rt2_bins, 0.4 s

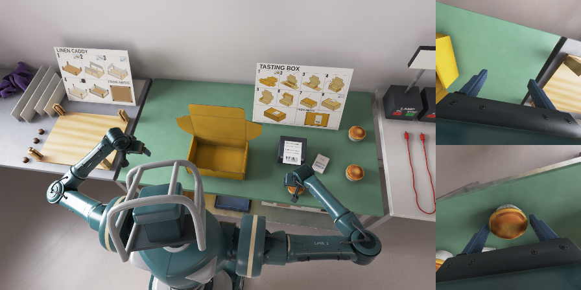R 379 -370 34, 17 0 -98, 0 100 0, 87. L 393 332 146, 21 -1 -98, 0 100 -1, 87. Base. Camera -116 -224 1220, 48 17 -86, 18 -98 -9

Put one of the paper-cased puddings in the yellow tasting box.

0 128 128 128 128 128 128 70 128 128 128 128 128 128 53 128 128 128
